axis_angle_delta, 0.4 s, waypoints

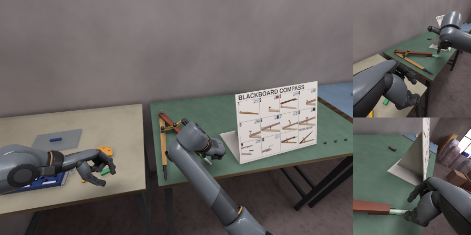R 531 -225 60, 20 3 -98, 4 -100 -2, 11, tips 16 27 124, 25 65 125, 6 44 74, -13 40 67. L 450 150 143, -25 -44 -86, -87 50 0, 12, tips 17 -26 124, 25 -66 125, 6 -44 75, -13 -40 66. Base. Head -10 39. Camera 134 -15 611, 76 -14 -64, -18 -98 0

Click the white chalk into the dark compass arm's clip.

right position: 0.5 1.1 2.2; rotation: 0.09 -0.17 0.98 16.0; gripper: 1.0; thumb: 0.0 0.0 0.0; index: 0.0 0.0 0.0; middle: 0.0 0.0 0.0; ring: 0.0 0.0 0.0
left position: 0.0 0.0 0.0; gripper: 1.2; thumb: 0.0 0.0 0.0; index: 0.0 -0.1 0.0; middle: 0.0 0.0 0.0; ring: 0.0 0.0 0.0
head: 0.1 0.0
